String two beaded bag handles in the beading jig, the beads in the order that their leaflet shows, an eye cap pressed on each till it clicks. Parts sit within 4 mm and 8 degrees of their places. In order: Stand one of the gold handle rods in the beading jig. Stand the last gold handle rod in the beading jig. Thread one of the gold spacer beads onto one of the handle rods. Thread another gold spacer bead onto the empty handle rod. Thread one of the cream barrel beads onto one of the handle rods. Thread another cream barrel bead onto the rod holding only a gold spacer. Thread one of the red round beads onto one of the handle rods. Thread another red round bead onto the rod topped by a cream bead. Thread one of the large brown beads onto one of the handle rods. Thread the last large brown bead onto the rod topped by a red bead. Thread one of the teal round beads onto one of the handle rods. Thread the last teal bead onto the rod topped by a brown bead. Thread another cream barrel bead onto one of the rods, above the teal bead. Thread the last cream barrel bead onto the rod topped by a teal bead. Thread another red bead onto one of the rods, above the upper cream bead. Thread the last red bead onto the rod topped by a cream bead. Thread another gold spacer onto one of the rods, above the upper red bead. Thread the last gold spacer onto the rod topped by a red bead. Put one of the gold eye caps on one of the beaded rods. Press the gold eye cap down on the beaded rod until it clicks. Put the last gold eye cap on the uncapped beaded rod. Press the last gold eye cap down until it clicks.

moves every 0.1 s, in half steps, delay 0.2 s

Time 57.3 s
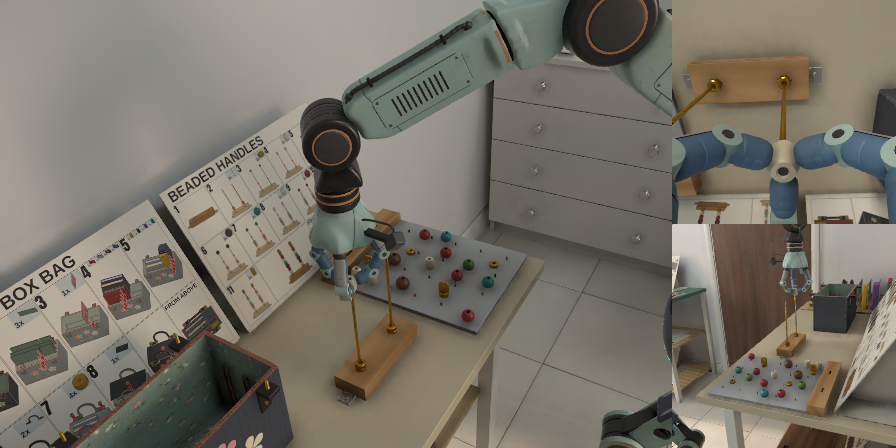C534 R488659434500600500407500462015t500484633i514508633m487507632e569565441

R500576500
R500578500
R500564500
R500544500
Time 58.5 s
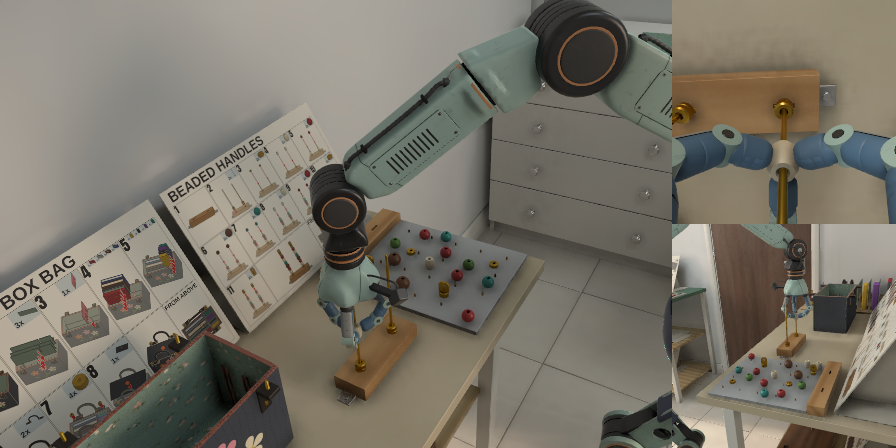C534 R488679434500600500407500462016t500483633i514508633m486508633e563573441

Rt500495500i505503500m496503500
Rt500494500i505503500m495503500
Rt500497500
hold
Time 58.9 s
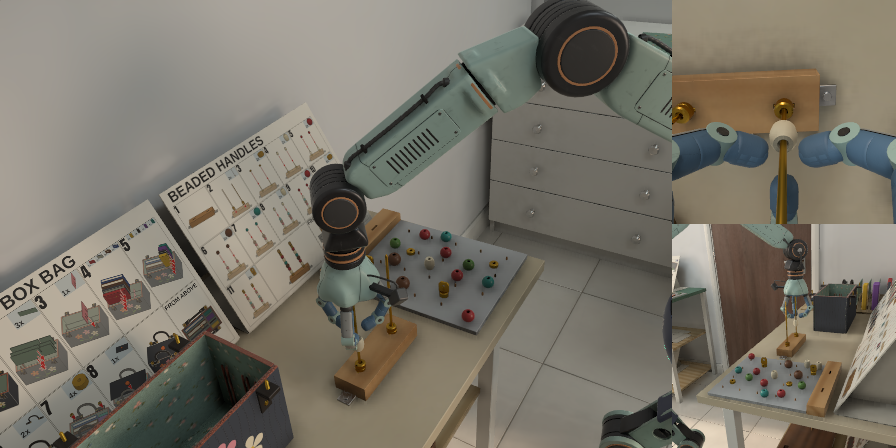C534 R488679434500600500407500462027t500478633i519511633m482510633e563573441

R500498500
R500488500
R500474500
R502448499500496500500
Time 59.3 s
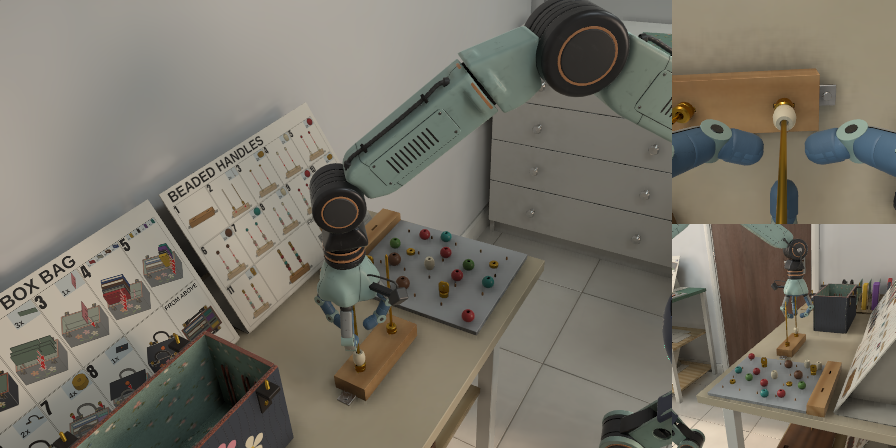C534 R488678434500600500407500462029t500477633i520511633m481511633e564572441

R502426499499492498500
R501410502499486498500
R501408512500480500500
R506430544500476500500
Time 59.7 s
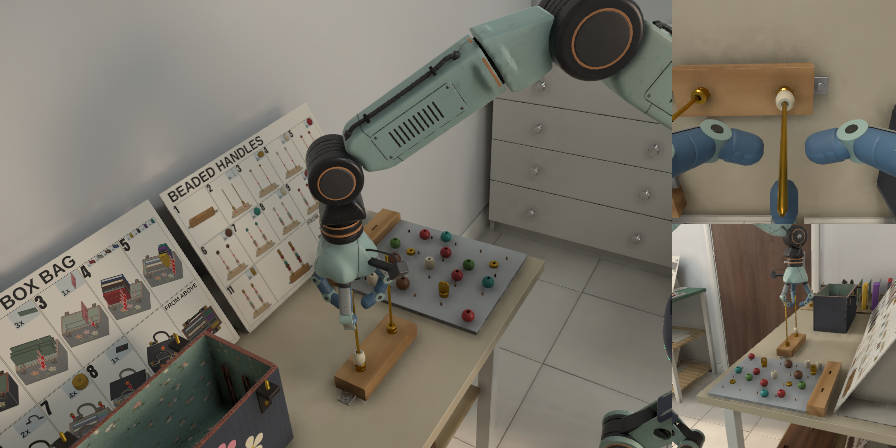C534 R488660435500600500411500454029t500478633i520511633m481511633e568566441

R510460576499474498500
R513484594499476498500
R514500598500476500500
R515514600500476500500
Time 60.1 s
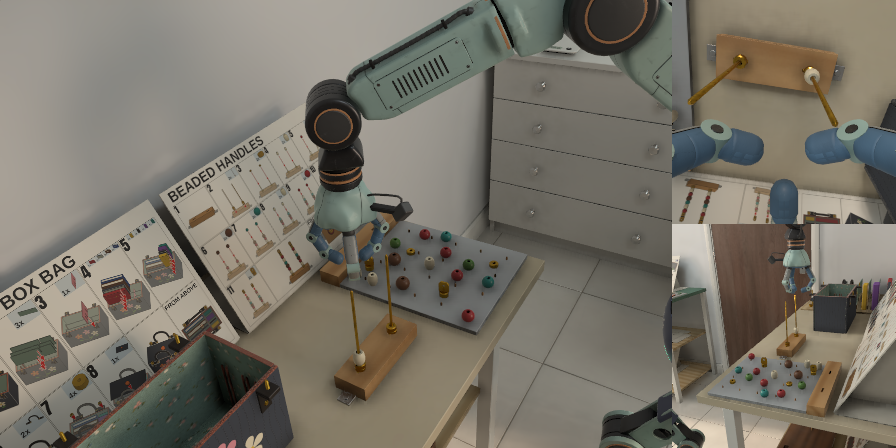C534 R490652452500600500421500438029t500478633i520511633m481511633e572562447

R514526596500476500500
R512542590500476500500
R510558582500476500500
R509572570502476499500
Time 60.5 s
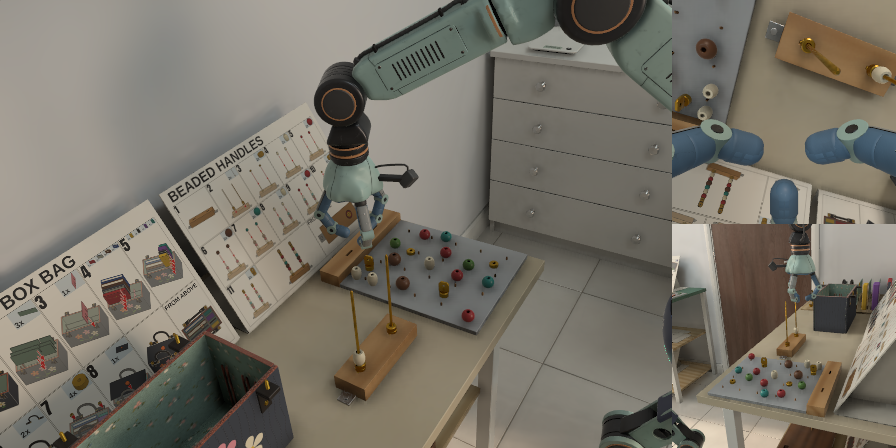C534 R492658470500600500433500426029t500478633i520511633m481511633e572563456

R509582562502476499500
R508584558501476502500
R510584558501476502500
R507580550500478500500
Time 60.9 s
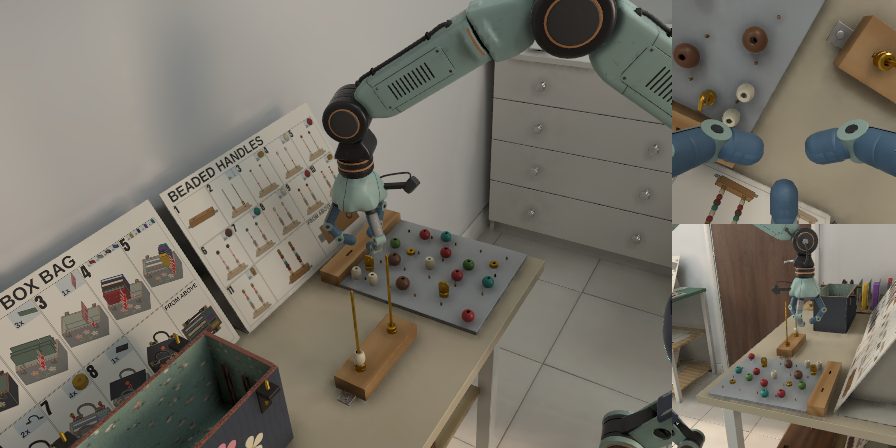C534 R494675485500600500447500415029t500478633i520511633m481511633e568571464

R503570534500484500500
R503554520502492501500
R502534508
R501516502
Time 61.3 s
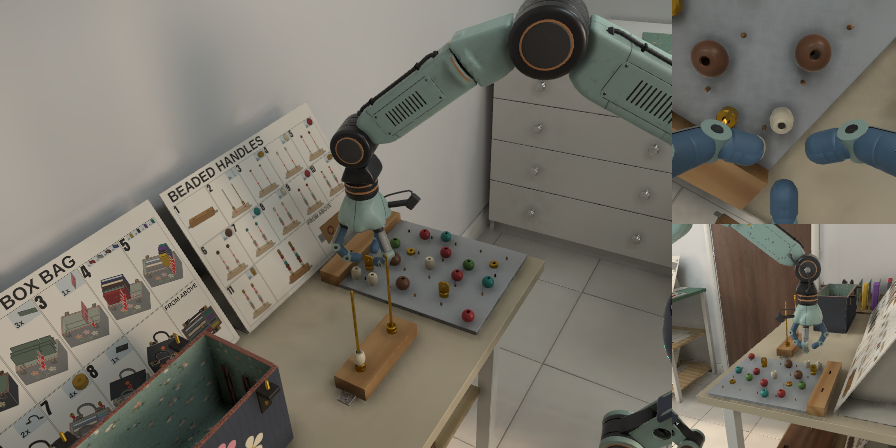C534 R495691493501600500458500409029t500478633i520511633m481511633e564579469

R500504500
hold
hold
R501508496
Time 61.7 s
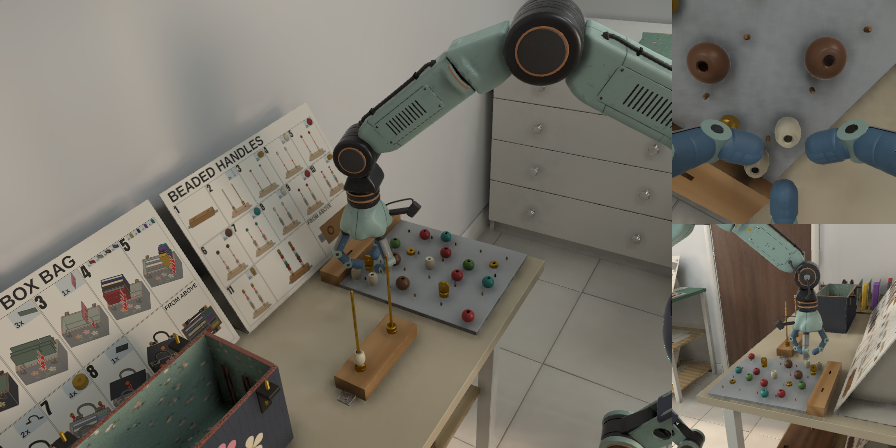C534 R495693494500600501458501409029t500478633i520511633m481511633e563580470

R500518494
R499530496
R500536500
R500532500
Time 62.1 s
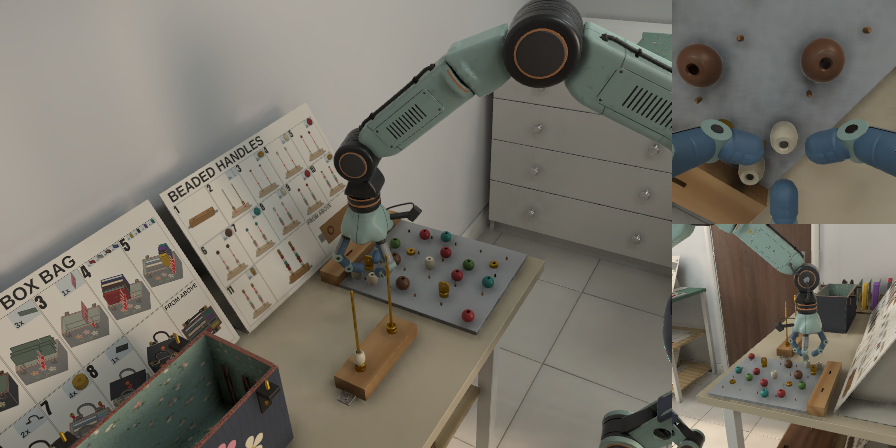C534 R495696493500600501458501409029t500478633i520511633m481511633e562582470

R500522500
hold
hold
R500500500
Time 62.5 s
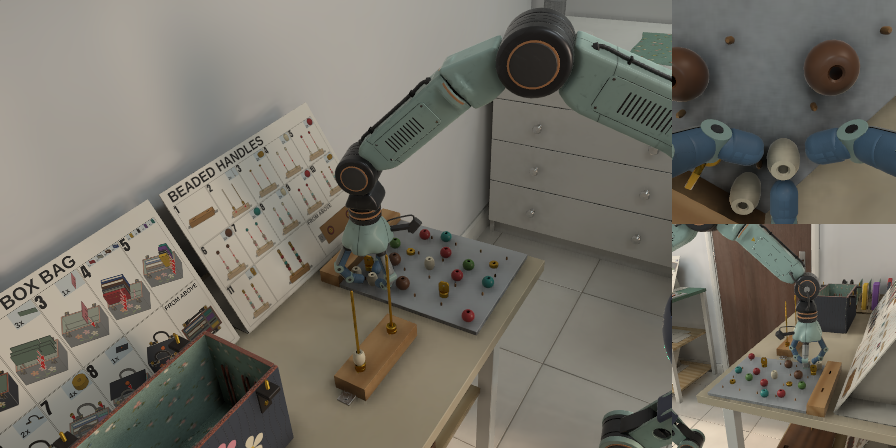C534 R495701493500600501458501409029t500478633i520511633m481511633e561585470

hold
Rt500506500i495497500m505497500
hold
Rt500505500i495497500
Rt500504500i495497500m505497500
Rt500504500i495497500m505497500
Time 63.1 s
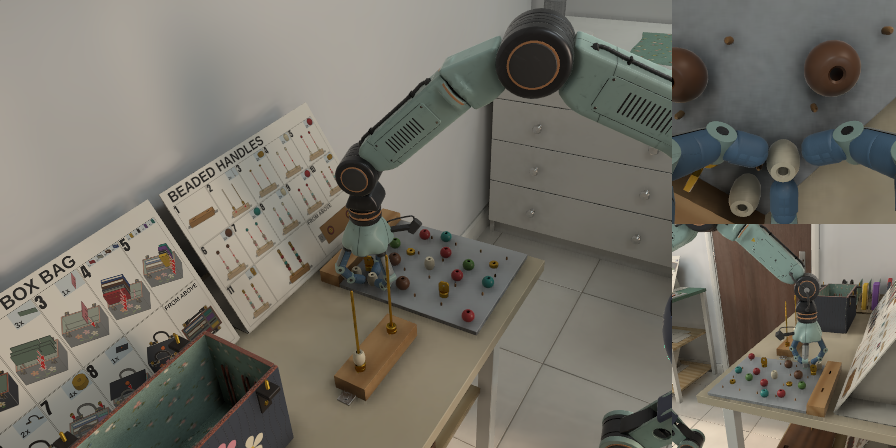C534 R495701493500600501458501409020t500483633i516509633m485509633e561585470

Rt500500499i498499498m501499499
Rt500501498i496498496m503498497
Rt500502497i495498496
Rt500502498i496498497
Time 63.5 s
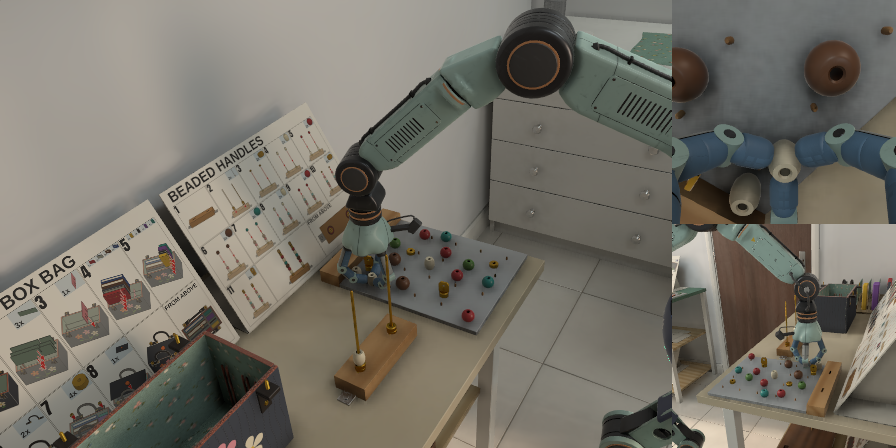C534 R495701493500600501458501409017t500483633i514508633m486508633e561585470

hold
R500498500i497498498
R500488500
R500474500
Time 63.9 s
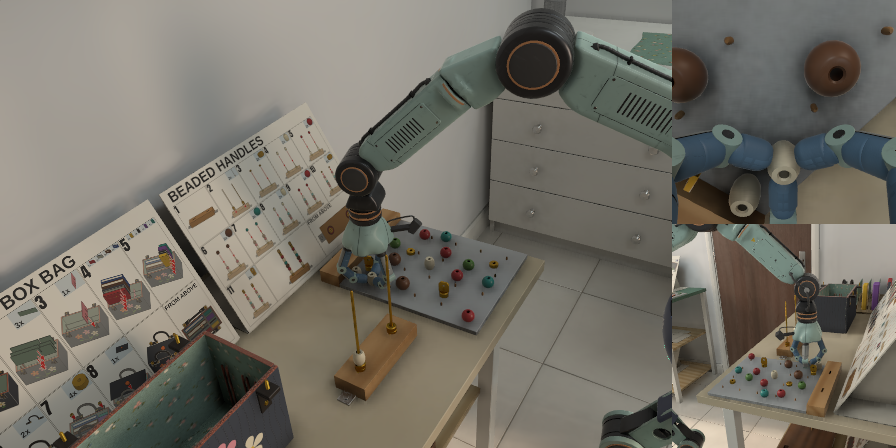C534 R495701493500600501458501409016t500484632i514508632m486507633e561585470

R501452496
R503432489
R507420471
R506418455
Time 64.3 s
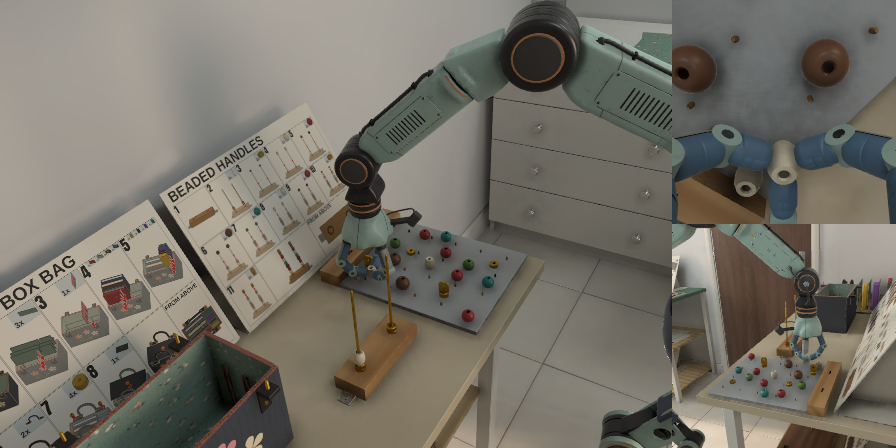C534 R495693492500600501458501409016t500484632i514508632m486507632e564579468

R509420444
R510422437
R511422435
R512424437
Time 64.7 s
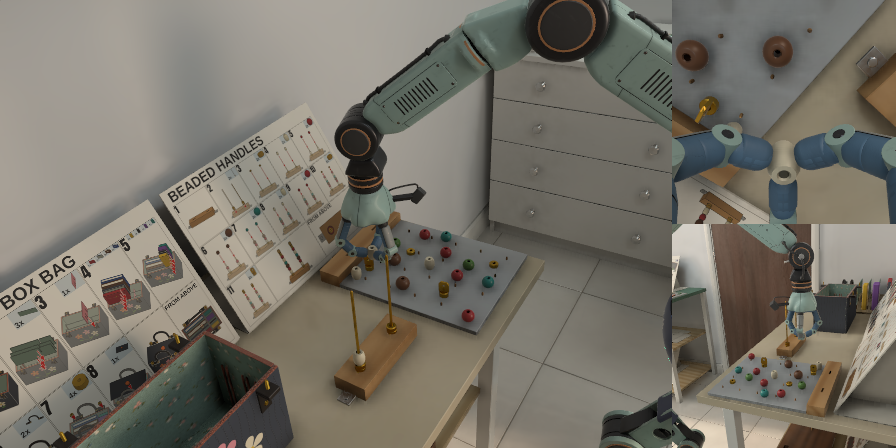C534 R498673480500600501458501409016t500484632i514508632m486507632e571566461

R510426437
R509428435
R511440435
R510454437
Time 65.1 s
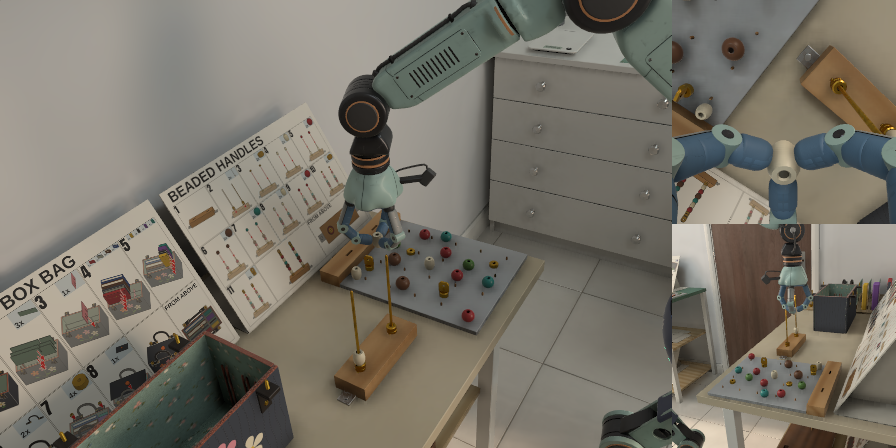C534 R500659468499600501458501409016t500484632i514508632m486507632e579557454

R508476452
R504494470
R502498485
R501500496
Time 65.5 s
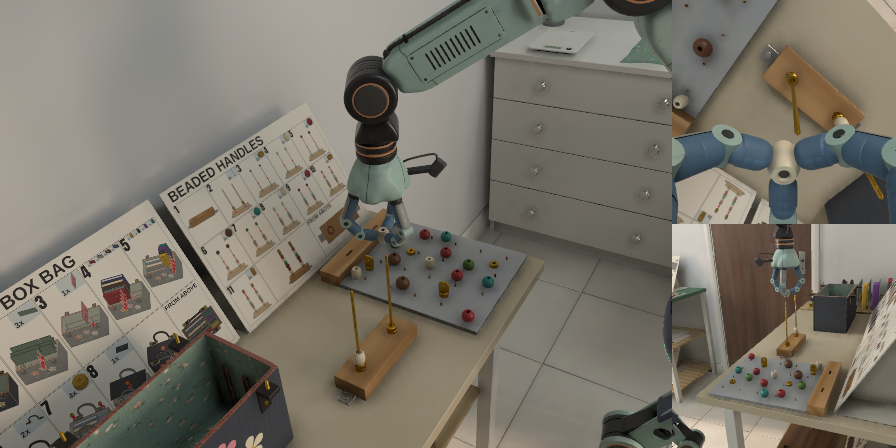C534 R502651456500600501458501409016t500484632i514508632m486507632e582553450

hold
hold
R501512502
R501526502i498497498m504499497
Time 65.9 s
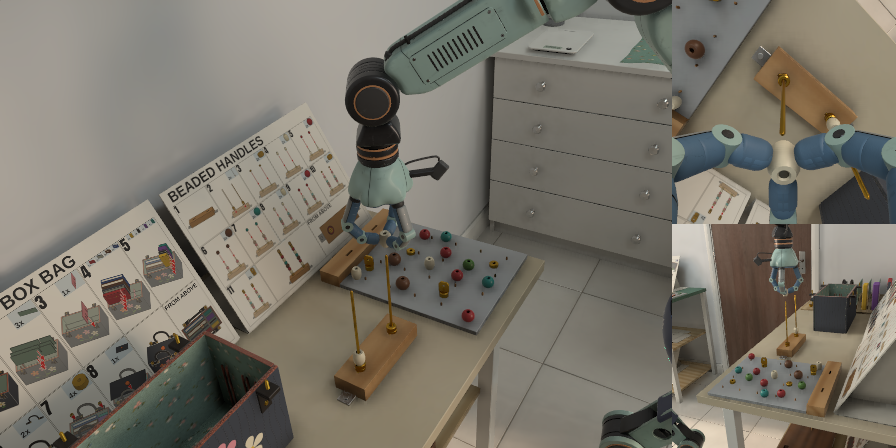C534 R502650454500600501458500409016t500484632i514508632m486507632e582553449

R501532502
R500534500
R500548500
R500564500
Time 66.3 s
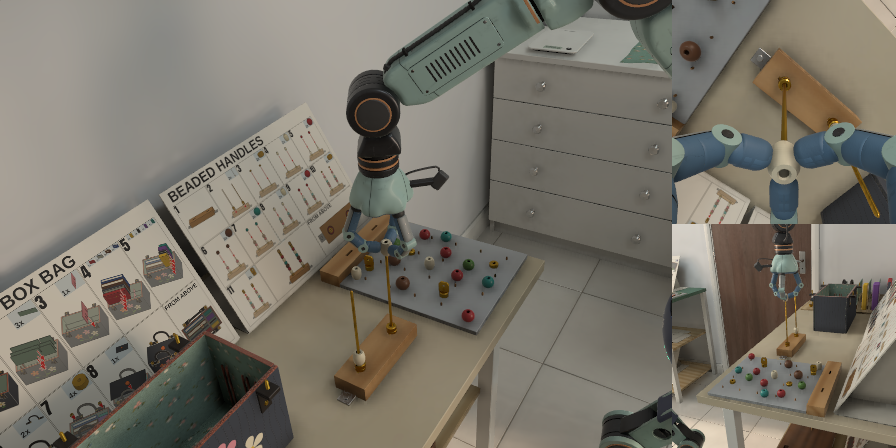C534 R502658455500600500458500409016t500483632i515507633m487508631e580555450

R498576501i496499498m502498499
R498580501
R500566500
R500544500
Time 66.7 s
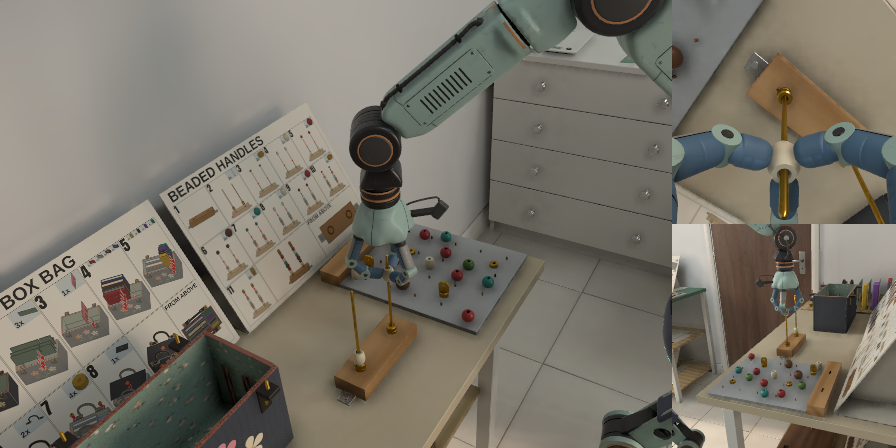C534 R502675455501600500458501409016t500483632i515507633m487507632e574561450

R500520500
R502508499
hold
hold
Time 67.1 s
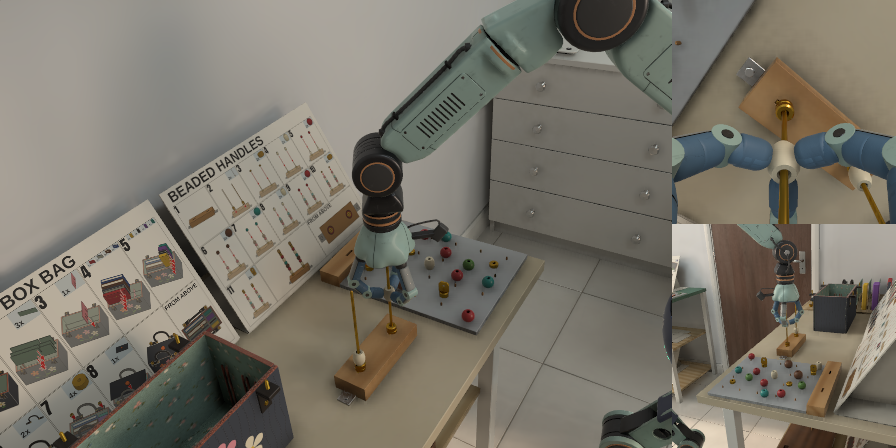C534 R502679455500600500458500409016t500483632i515507633m487507632e572563451

Ri498498499m502499499
Rt500501500i499499500m501500500
Rt500499500i501501500m499501500
Rt500496500i503502500m497501500
Rt500494500i504503500m495502500
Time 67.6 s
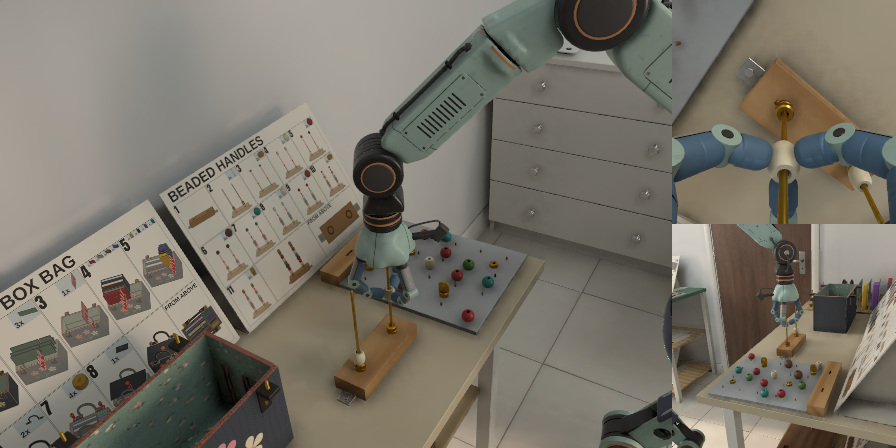C534 R502679455500600500458500409017t500483632i515507633m487508632e572563451

Rt500494500i505504500m493504500
Rm495503500
hold
hold
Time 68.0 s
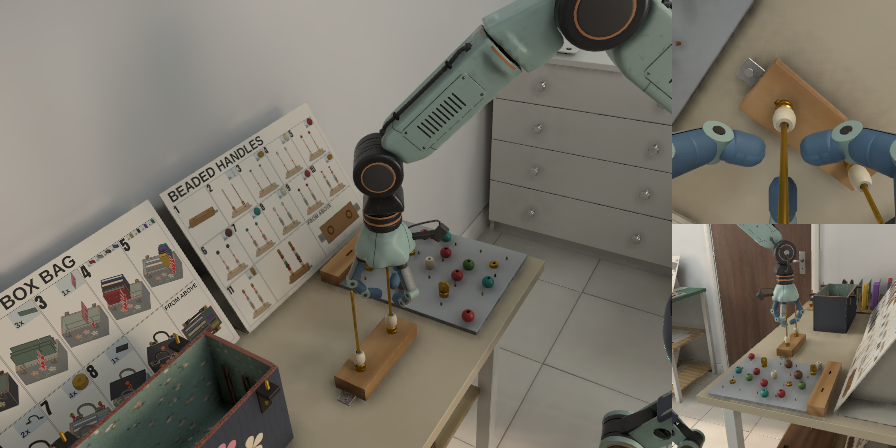C534 R502679455500600500458500409030t500477632i520511633m480511632e572563451

hold
R500498500
R500486500
R500470500
R500444500500502500500
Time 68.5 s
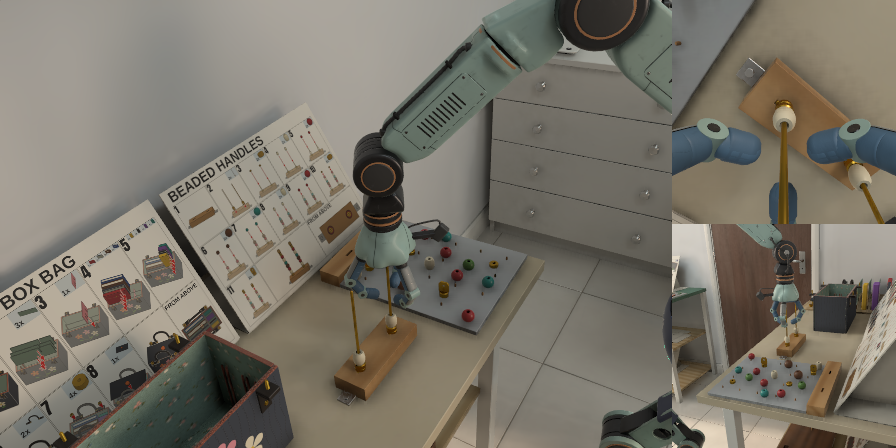C534 R502678455500600500458500409032t500476632i521512633m479511632e572562450

R501418502500506500500
R506406509500510500500
R515416523499512498500
R528468548499512498500
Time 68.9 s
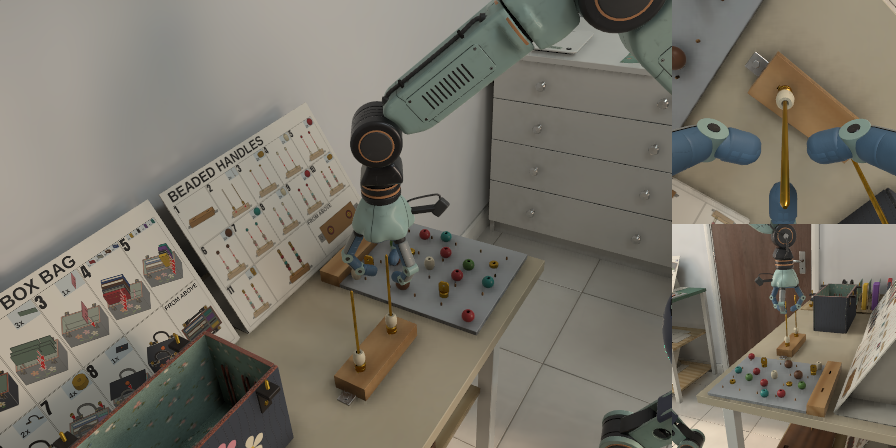C534 R503659456500600500453500412032t500476632i521512633m479511632e579556450

R540524572499514498500
R546550583500514500500
R546556583500512500500
R547558582500512500500
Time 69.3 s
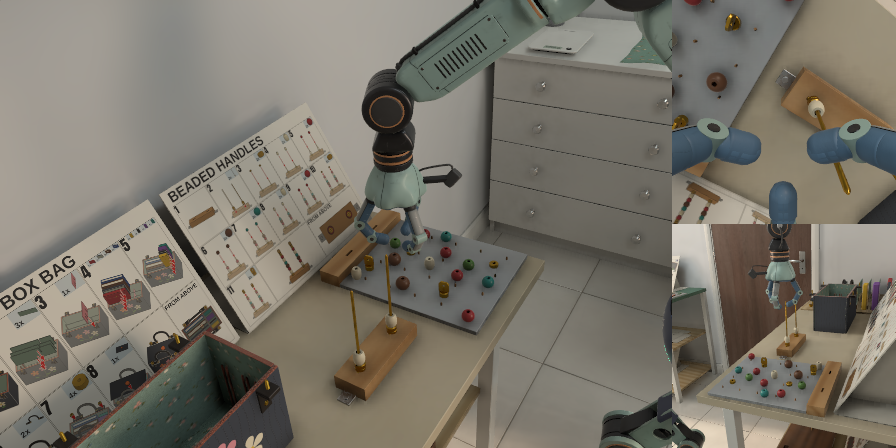C534 R512664472500600500445500417032t500476632i521512633m479511632e583553456

R547554580502514499500
R547554582502514499500
R547556582502514499500
R547556580502514499500
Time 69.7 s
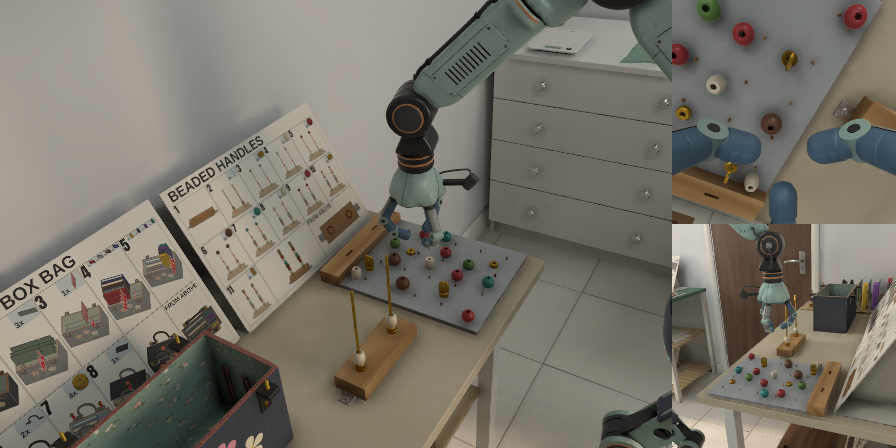C534 R522676490500600500436500423032t500476632i521512633m479511632e583555464

R547556580500512500500
R540556572500510500500
R532556558502510499500
R520546536
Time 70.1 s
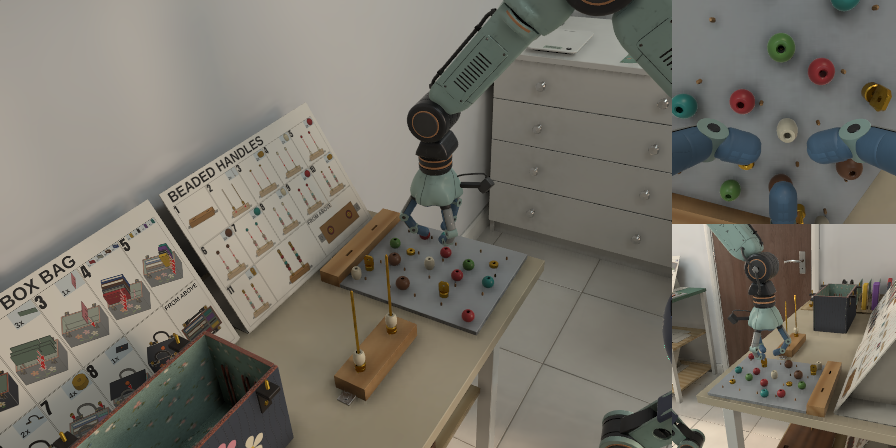C534 R531689507500600499430500429032t500476632i521512633m479511632e582561474

R508532514
R501516504
R500506500
hold
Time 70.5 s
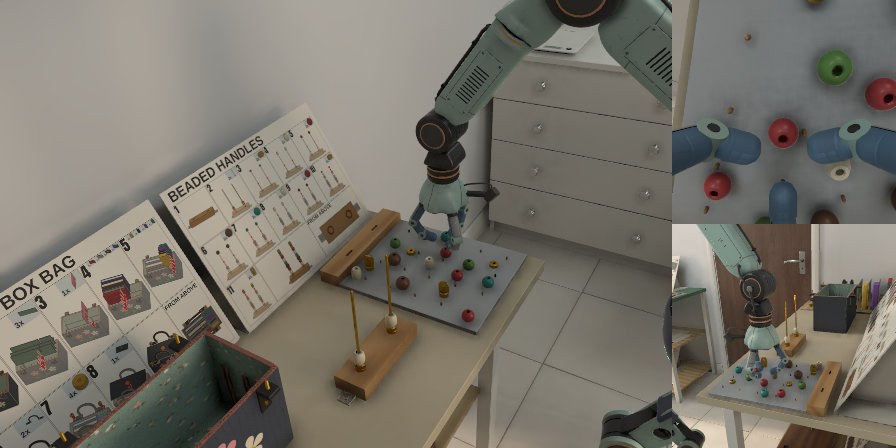C534 R533695511501600500429501430032t500476632i521512633m479511632e580565479

hold
R502514499
R502530499
R502534499
R500528500
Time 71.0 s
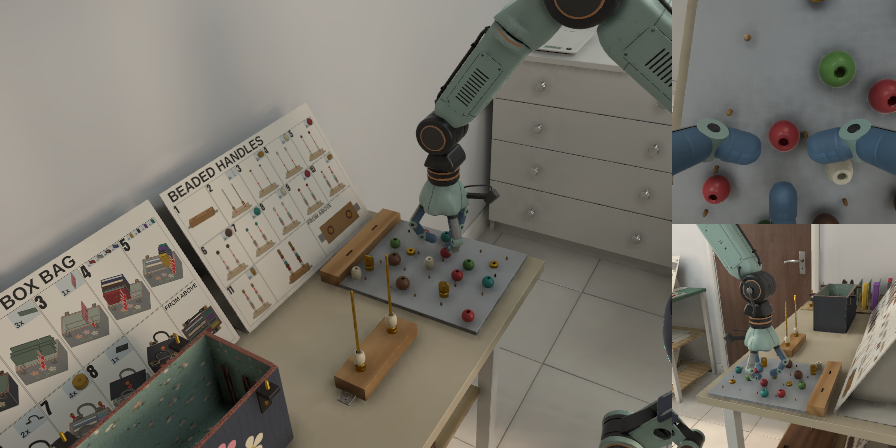C534 R533697510501600500429501430032t500476632i521512633m479511632e578567479

R500516500
hold
hold
hold
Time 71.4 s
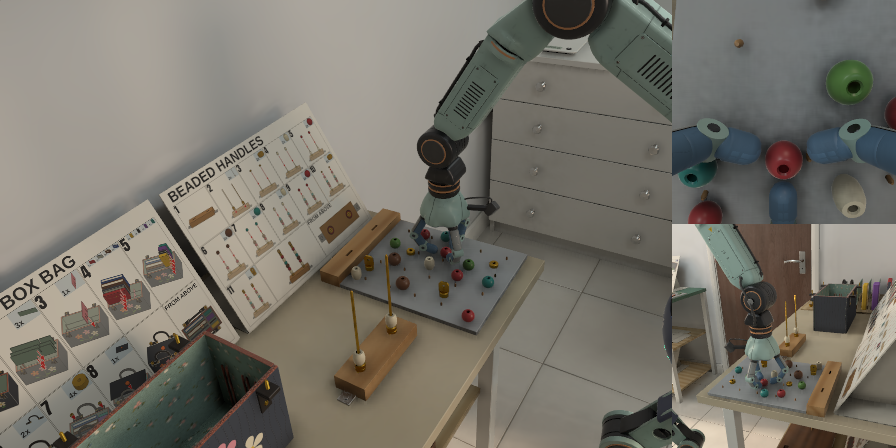C534 R533702510501600500429501430032t500476632i521512633m479511632e577569480

Rt500506500i495497499m504498500
hold
hold
Rt500504500i496498500m504498500
Ri496498500m504498500
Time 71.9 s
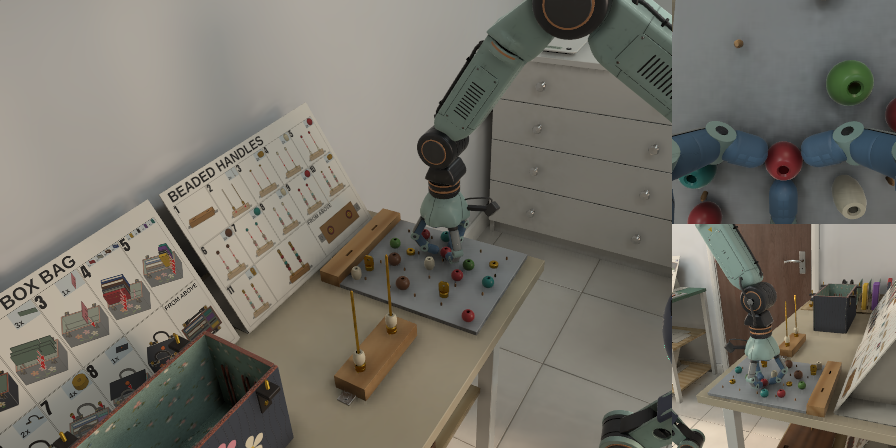C534 R533702510501600500429501430022t500482632i516509632m483509632e577569480

Rt500503500m504498500
Rt500499500i499500500m501500500
Rt500501498i497498498m503499498
hold
Rt500503499i496498498m504498498
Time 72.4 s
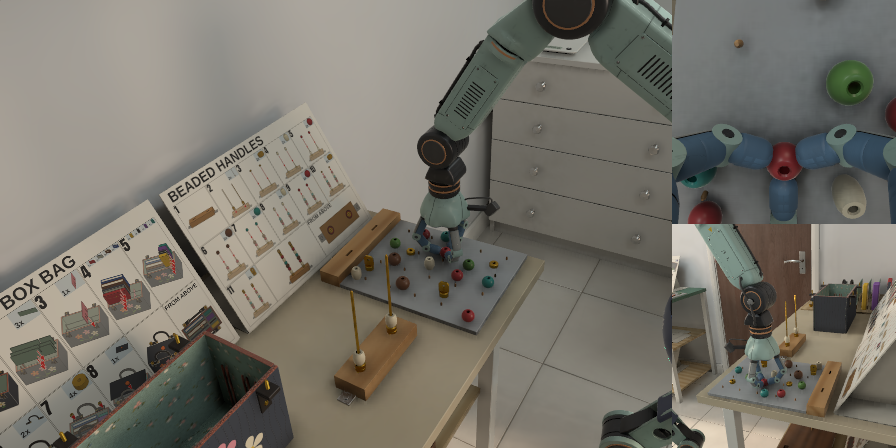C534 R533702510501600500429501430018t500483633i515508633m485508633e577569480

R500494500
R500480500
R497458497
R493434489
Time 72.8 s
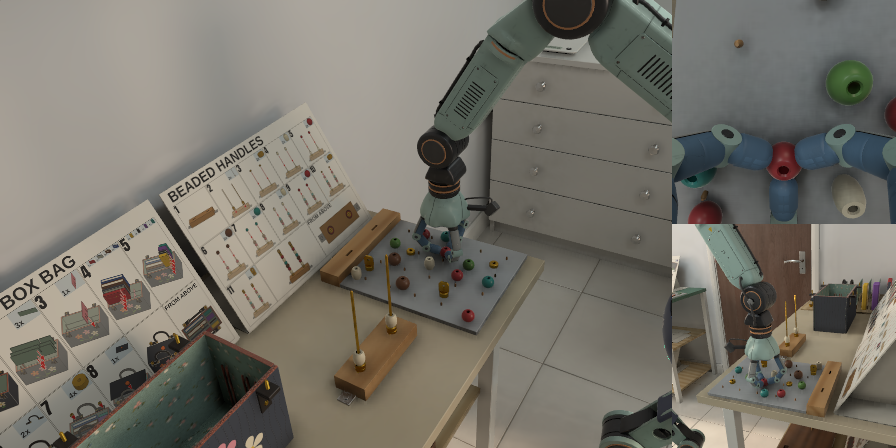C534 R533701510501600500429501430017t500484632i514508633m485508632e578568480

R483424469
R469428446
R456434429
R452442424
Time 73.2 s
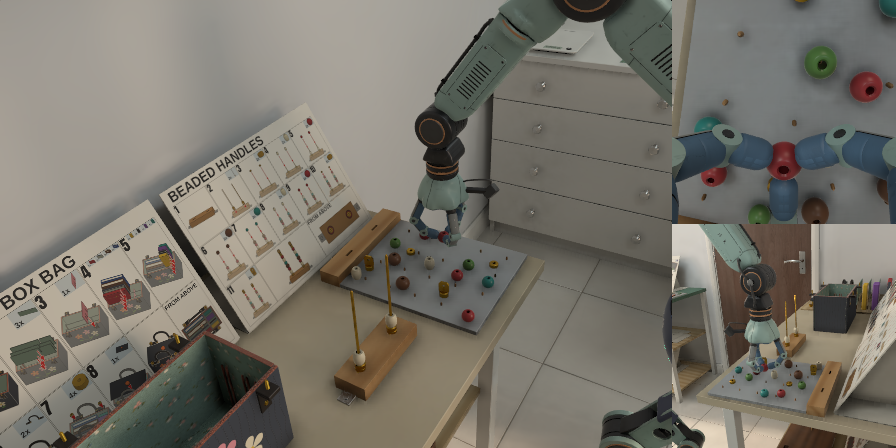C534 R529684504500600501429501430017t500484633i514508633m485508633e582559473

R452444424
R452442424
R454442423
R452444424
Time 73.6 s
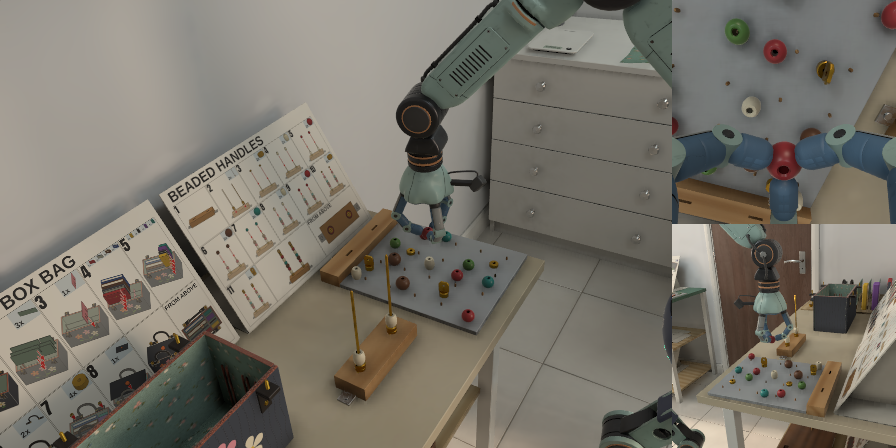C534 R519671486501600501429501430017t500484633i514508633m485508633e584555463

R452444424
R452444422
R451450420
R448456417
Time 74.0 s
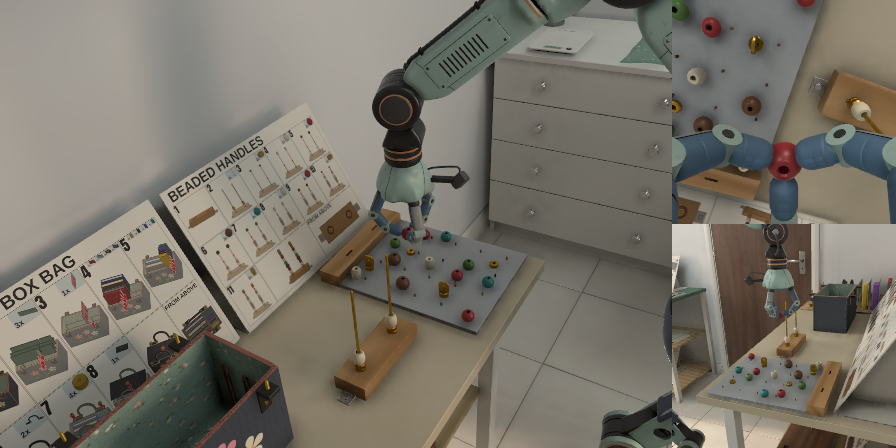C534 R509659469501600501429501430017t500484633i514508633m485508633e584553455

R446468415
R445478411
R447490413
R449498421
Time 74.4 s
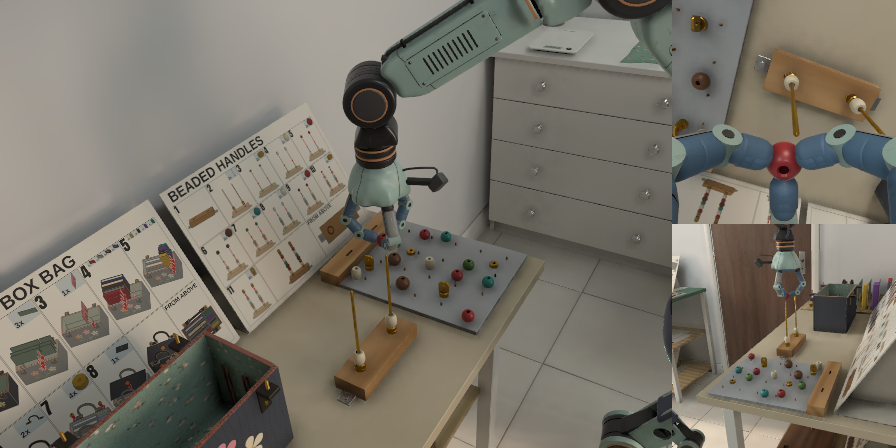C534 R497651449501600501429501430017t500484633i514508633m485508633e578556448

R459502434
R474504457
R485502477
hold
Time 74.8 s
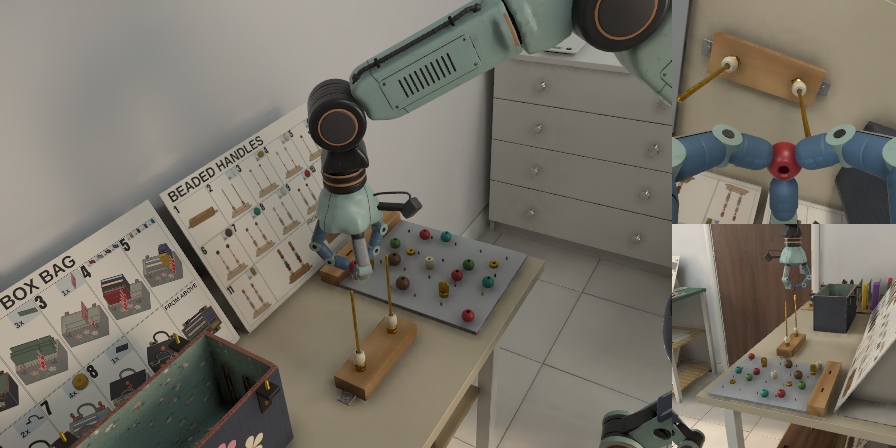C534 R489651436501600500429501430017t500484633i514508633m485508633e572562442

hold
hold
R501512502
R501526502
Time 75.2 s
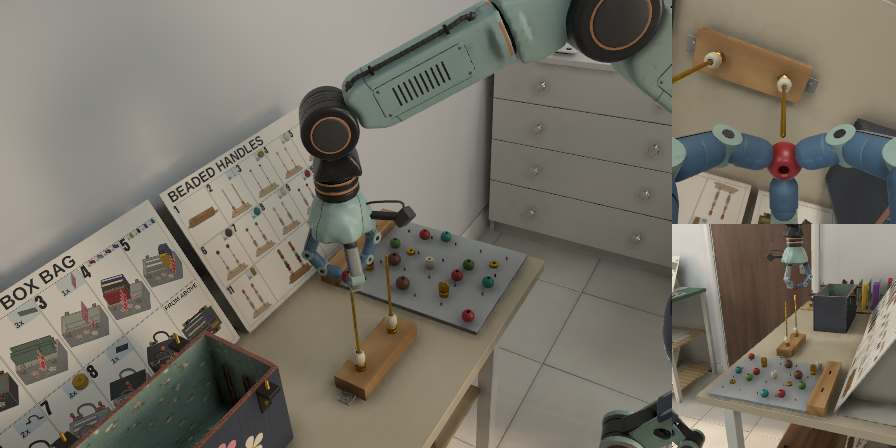C534 R488651434501600500429500430017t500484633i514508633m485508633e571563441

R500532500
R500534500
R500548500
R500562500
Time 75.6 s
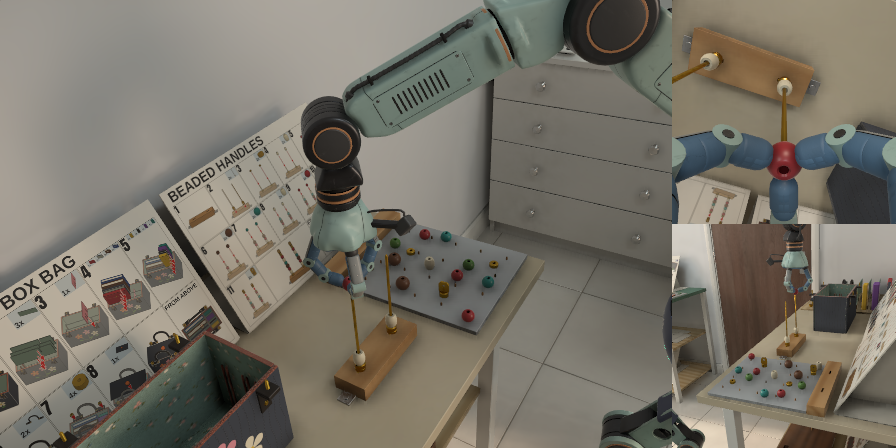C534 R488656434501600500429500430017t500484633i514508633m485508633e570565441

R500572500
R500580500
R500564500
R500544500
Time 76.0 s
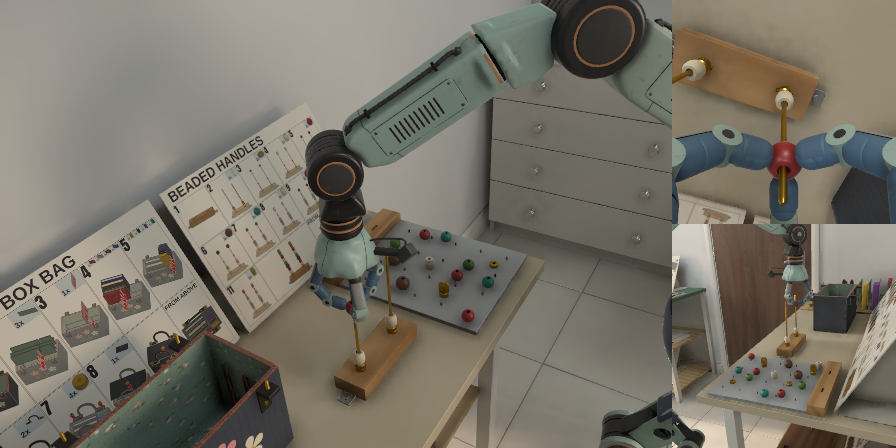C534 R488671434501600500429500430017t500484633i514508633m485508633e565570441

R500520500
R500506500
hold
hold
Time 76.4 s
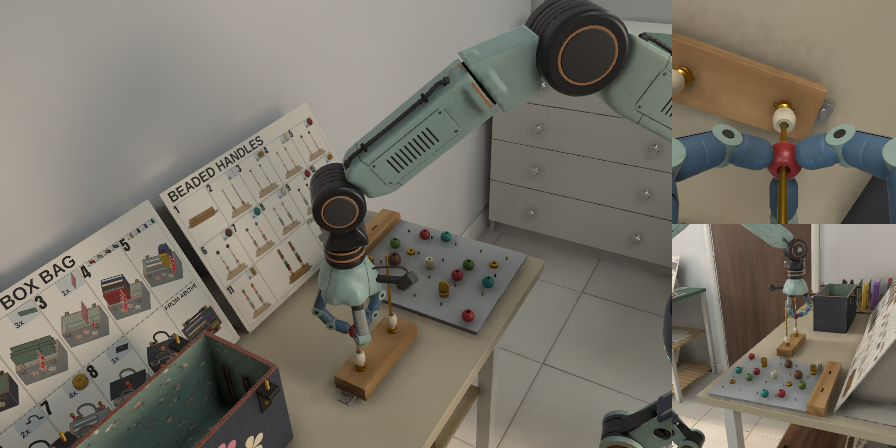C534 R488679434501600500429500430017t500484633i514508633m485508633e563573441

Rt500501499i498500499m502499499
Rt500501500i499500500m501500500
Rt500498500i502501500m498501500
Rt500495500i504502500m496502500
Rt500492501i507504500m494504500
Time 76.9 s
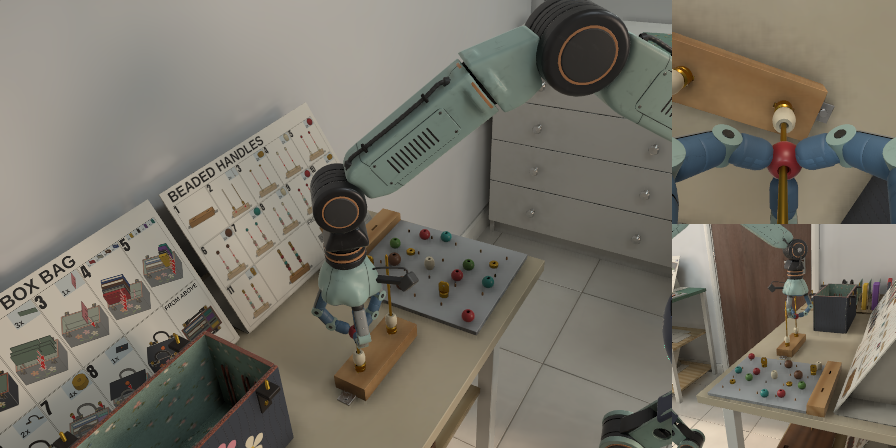C534 R488679434500600500429500430019t500483633i515509633m484509633e563573441

Rt500494500i505503500m495503500
hold
hold
hold
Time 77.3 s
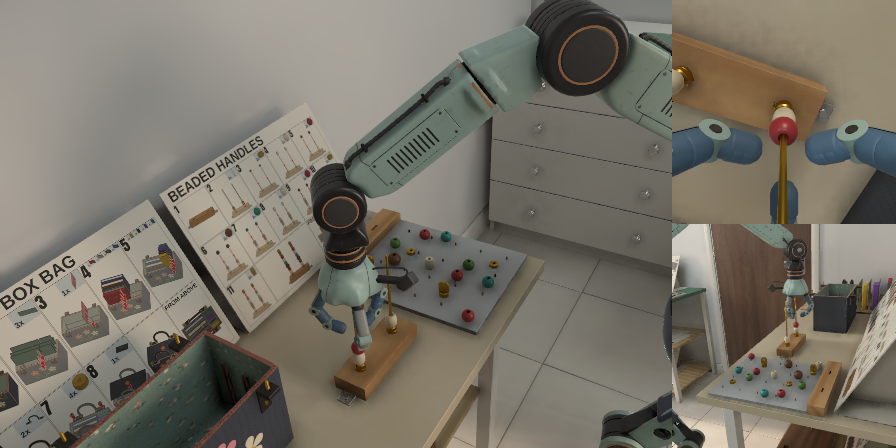C534 R488679434500600500429500430032t500476633i521512633m479512633e563573441

hold
R500494500
R500482500
R500460500
R500434500
R502414499
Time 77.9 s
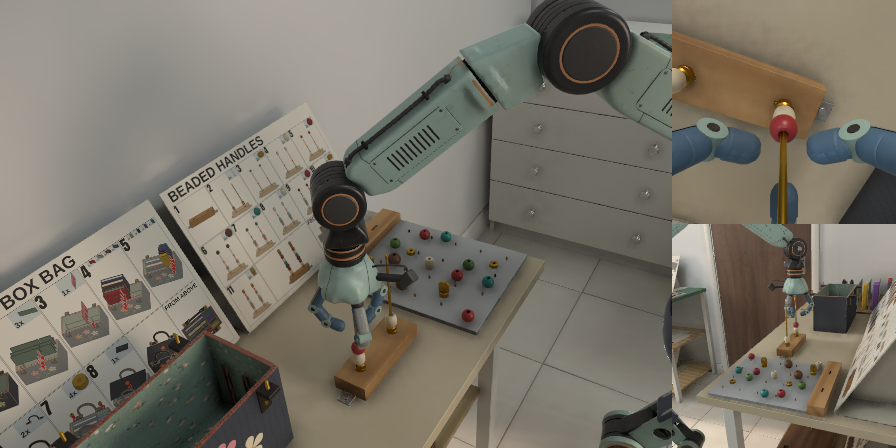C534 R488674434500600500429500430032t500476633i521512633m479512633e565571441

R502404501
R507410519
R519430547
R530458573
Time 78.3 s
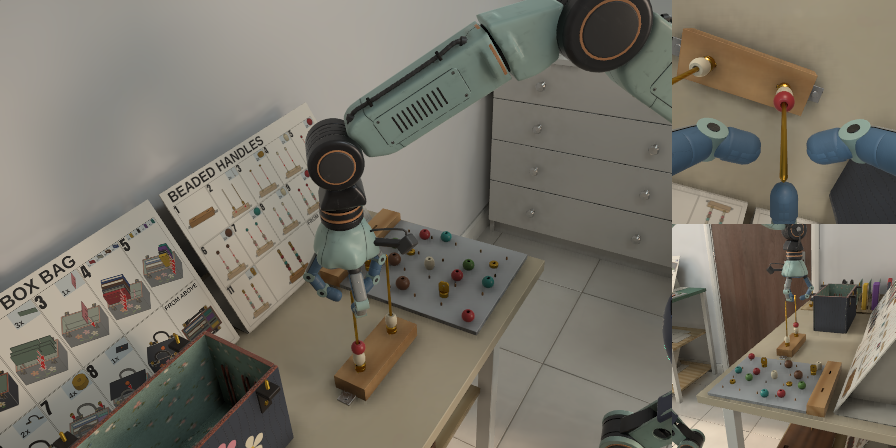C534 R488657434500600500429500430032t500476633i521512633m479512633e571563442

R537484589
R539504595
R539516595
R538524593
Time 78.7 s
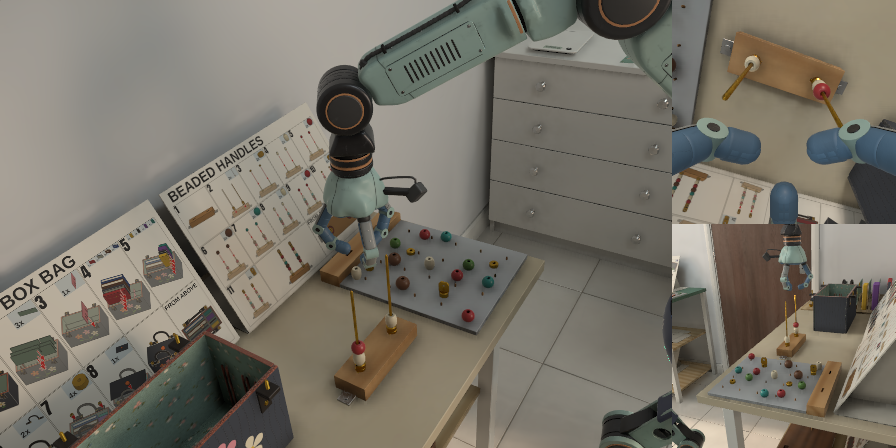C534 R496650454500600500429500430032t500476633i521512633m479512633e578557450

R537534591
R536542587
R536548586
R533552584
